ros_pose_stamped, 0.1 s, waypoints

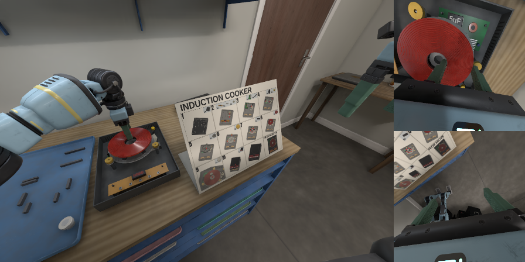R 402 -420 1155, 0 0 -100, 0 -100 0, 110. L 650 218 947, -1 -1 -100, 94 33 -1, 59. Base. Camera 204 -11 1304, 75 -10 -65, -13 -99 0
right_pose: {position: {x: 0.4023, y: -0.4201, z: 1.1547}, orientation: {x: 1.000, y: 0.000, z: 0.000, w: 0.000}}
right_gripper: {position: 0.1100}
left_pose: {position: {x: 0.6504, y: 0.2181, z: 0.9467}, orientation: {x: -0.578, y: -0.816, z: 0.004, w: 0.001}}
left_gripper: {position: 0.0587}
base: {forward: 0.0000, left: 0.0000, turn_left: 0.000}

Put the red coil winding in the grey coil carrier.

right_pose: {position: {x: 0.4020, y: -0.4201, z: 1.1548}, orientation: {x: 1.000, y: 0.000, z: 0.000, w: 0.000}}
left_pose: {position: {x: 0.6503, y: 0.2181, z: 0.9426}, orientation: {x: -0.578, y: -0.816, z: 0.002, w: 0.001}}
left_gripper: {position: 0.0488}
base: {forward: 0.0004, left: 0.0006, turn_left: 0.000}
